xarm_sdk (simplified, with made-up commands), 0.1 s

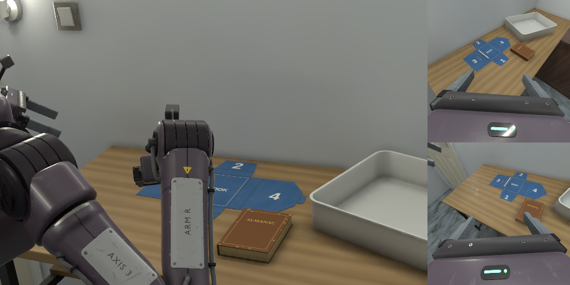R 410 -143 259, 53 62 -58, 75 -66 -2, 110. L 426 236 293, 69 -45 -57, -56 -83 -2, 110. Base. Camera -370 -967 802, 68 62 -39, 64 -76 -9
right.set_servo_cartesian([410.2, -142.8, 258.6, -177.8, -54.7, 46.7])
right.set_gripper_position(850)
left.set_servo_cartesian([425.5, 236.1, 293.0, -177.9, -55.4, -36.1])
left.set_gripper_position(850)
base.move(0.0, 0.0, 0.0)

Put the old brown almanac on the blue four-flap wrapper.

right.set_servo_cartesian([410.7, -143.1, 259.0, -177.8, -54.7, 46.7])
right.set_gripper_position(541)
left.set_servo_cartesian([425.4, 236.3, 293.3, -177.9, -55.4, -36.1])
left.set_gripper_position(541)
